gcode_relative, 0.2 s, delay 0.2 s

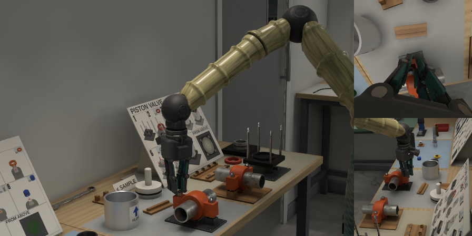R 682 -199 97, 1 2 -100, -73 -68 -2, 16. Camera 169 1319 683, 31 -92 -23, -95 -31 -2

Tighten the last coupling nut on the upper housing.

G91 G1 X-7.2 Y-1.6 Z-0.1 A0.2 B0.4 C-20.5 S0.2
